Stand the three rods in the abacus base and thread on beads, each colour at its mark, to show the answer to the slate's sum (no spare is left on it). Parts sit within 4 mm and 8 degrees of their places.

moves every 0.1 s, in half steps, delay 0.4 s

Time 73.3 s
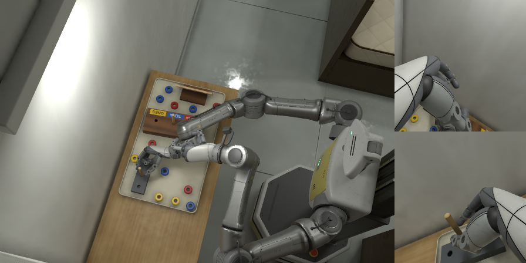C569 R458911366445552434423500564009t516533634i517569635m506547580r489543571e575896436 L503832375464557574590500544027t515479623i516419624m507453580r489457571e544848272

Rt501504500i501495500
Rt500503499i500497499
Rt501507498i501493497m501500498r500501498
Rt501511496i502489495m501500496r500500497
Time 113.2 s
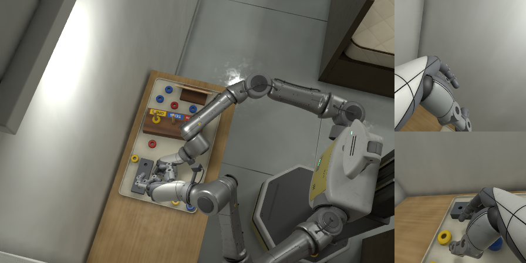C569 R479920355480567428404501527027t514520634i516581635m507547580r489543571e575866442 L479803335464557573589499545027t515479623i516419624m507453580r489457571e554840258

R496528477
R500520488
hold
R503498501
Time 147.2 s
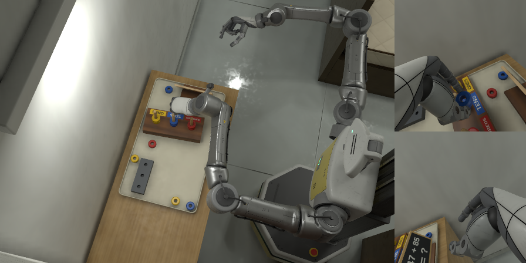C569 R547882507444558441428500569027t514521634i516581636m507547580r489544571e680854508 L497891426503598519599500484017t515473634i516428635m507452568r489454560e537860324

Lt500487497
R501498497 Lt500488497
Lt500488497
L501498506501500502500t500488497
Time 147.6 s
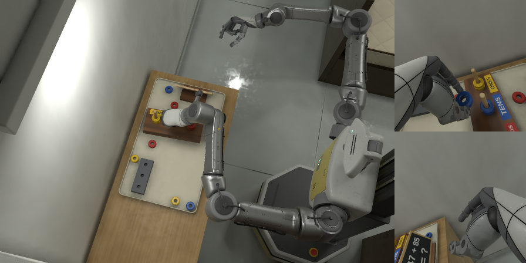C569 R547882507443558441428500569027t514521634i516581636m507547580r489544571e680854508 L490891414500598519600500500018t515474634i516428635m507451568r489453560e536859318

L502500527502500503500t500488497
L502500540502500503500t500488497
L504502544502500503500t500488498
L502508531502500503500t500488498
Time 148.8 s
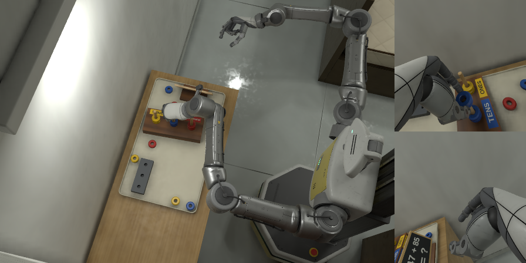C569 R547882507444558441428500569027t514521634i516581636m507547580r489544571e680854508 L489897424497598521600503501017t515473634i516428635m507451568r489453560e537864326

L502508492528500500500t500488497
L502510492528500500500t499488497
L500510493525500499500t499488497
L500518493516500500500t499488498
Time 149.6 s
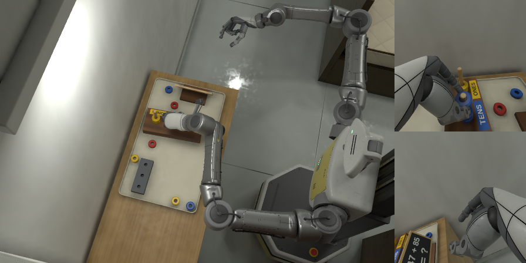C569 R547882507444558441428500569027t514521634i516581636m507547580r489544571e680855508 L489902423496588548600503502018t515474634i516428635m507451568r489453560e534875312

Lt499487497
Lt499488497
L501500497t499488497
L501500497t499488497i502513497
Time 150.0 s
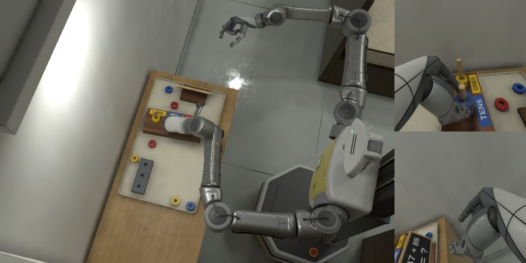C569 R547882507444558441428500569027t514521634i516581636m507547580r489544571e680855508 L489910423497589546600503502018t515474634i516428635m507451568r489453560e534879312

Lt499488497
Lt499488497
Lt499488498
Lt499488498
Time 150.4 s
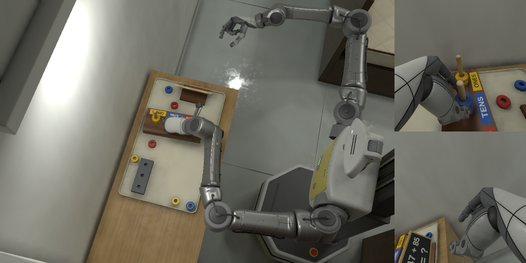C569 R547882507443558441428500569027t514521634i516581636m507547580r489544571e680855508 L489911423497589545600502502017t515473634i516428635m507451568r489453560e534880313

Lt499487498
Lt499492498i501508498
L501500497500504500500t500498500i500502500
L501500497500506500500t500501500i500499500
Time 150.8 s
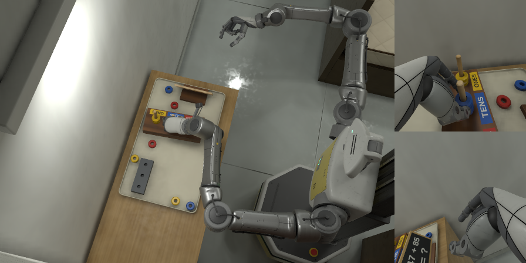C569 R547882507443558441428500569027t514521634i516581636m507547580r489544571e680855508 L489911423497589545600502502018t515474634i517428636m507451568r489453560e534880313

L501498497501506502500
L501498497501508502500i500499500
L501498497500508500500t500501500i500499500e499492498
L500494493500506500500t499504500i500496500
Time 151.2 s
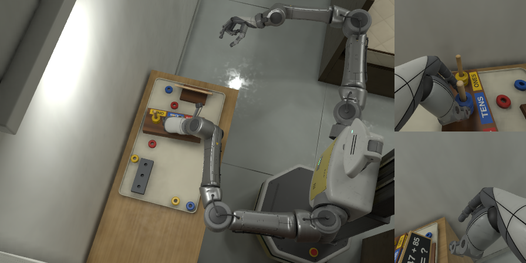C569 R547882507443558441428500569027t514521634i516581636m507547580r489544571e680855508 L489911423498589545600502501019t514475634i517428636m507451568r489453560e534880312

L501482481t499507499i500492499m500501505r500502504
L502468467502502499500t499507500i500491500m500501506r500503507
L500454452509500499500t500503500m500500506r500503507
L499450443517500497500i500497500m500500506r500501506
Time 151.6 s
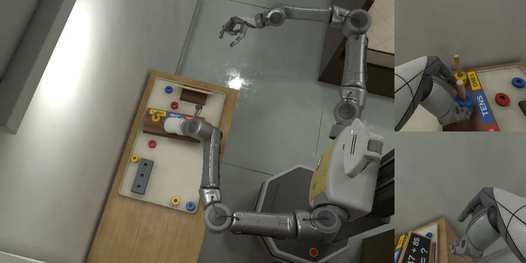C569 R547882507444558441428500569027t514521634i516581636m507547580r489544571e680854508 L489911423500589545600503495021t514476635i516426636m507451568r489453560e534879311

L498452444526500497500m500501506r500500504
L497454451530500497500r500500503
L497456454532502496500
L497456454534502495500m500500501e512516433
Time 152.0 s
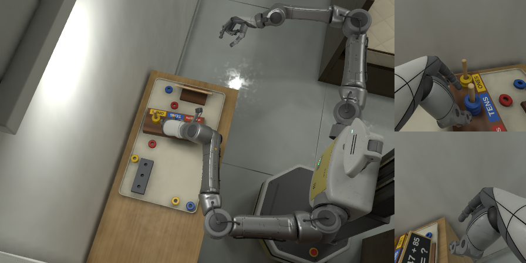C569 R547882507444558441428500569027t514521634i516581636m507547580r489544571e680854508 L489905416500588547600503494032t513483634i516417636m507452574r489456567e534877303

L497458455533500497500
L498462457529500498500
L499470466523500496500
L499478478517500497500
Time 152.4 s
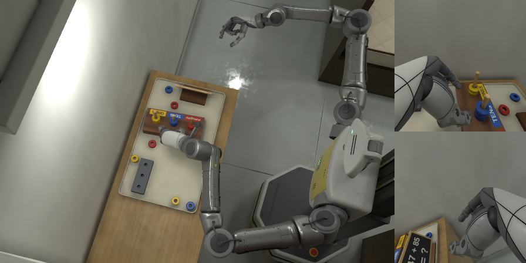C569 R547882507444558441428500569027t514521634i516581636m507547580r489544571e680854508 L488895406502576565600502495031t513482634i516416635m507453579r489457571e535880287

L500490488509500499500
hold
L501498497
hold
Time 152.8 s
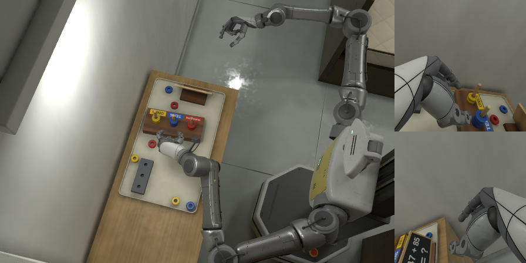C569 R547882507444558441428500569027t514521634i516581636m507547580r489544571e680855508 L488886398504561579600500495032t513482634i516416635m507453580r489457571e538883275

hold
hold
hold
hold
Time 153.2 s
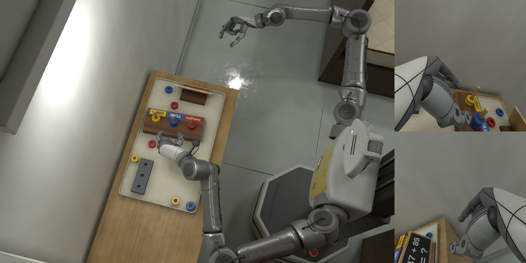C569 R547882507444558441428500569027t514521634i516581636m507547580r489544571e680855508 L488885397504558582600500495032t513482634i516416635m507453580r489457571e539884274

hold
hold
hold
hold
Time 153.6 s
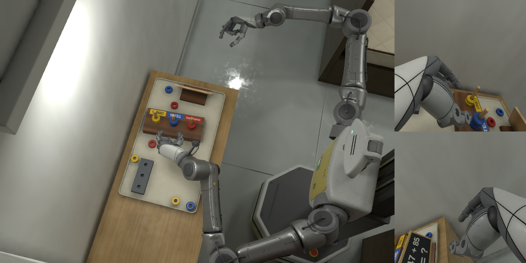C569 R547882507444558441428500569027t514521634i516581636m507547580r489544571e680855508 L488885397504558582600500495032t513482634i516416635m507453580r489457571e539884274

hold
hold
hold
hold
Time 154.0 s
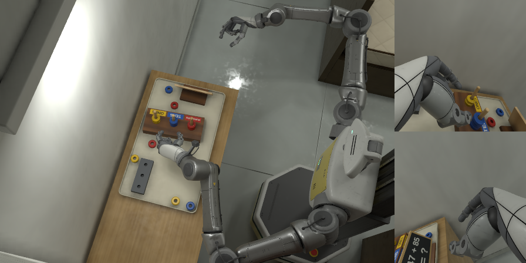C569 R547882507444558441428500569027t514521634i516581636m507547580r489544571e680855508 L488885397504558582600500495032t513482634i516416635m507453580r489457571e539884274

done
